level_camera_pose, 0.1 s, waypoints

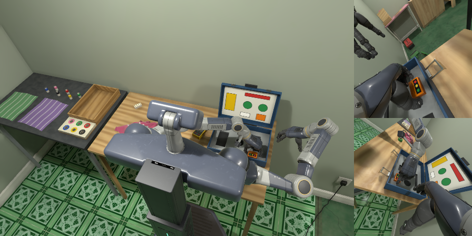R 488 1097 751, 0 100 0, -79 0 61, 96, tips 15 -12 123, 21 106 124, 4 106 125, -13 107 122, -28 104 102. L 320 1211 783, -1 100 -1, -93 -1 36, 40, tips 15 -8 124, 15 -84 125, 6 -43 73, -10 -40 63, -21 -39 58. Base. Camera 1250, -7 74 67, 99 10 0
R622774438500600500421500561096t500500500i500500500m500500500r500500500l500500500 L580803446499600499407499536040t500500500i500500500m500500500r500500500l500500500 B500500500

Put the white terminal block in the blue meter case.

L580802446499600499406500535040m500500501r500500502l500500502
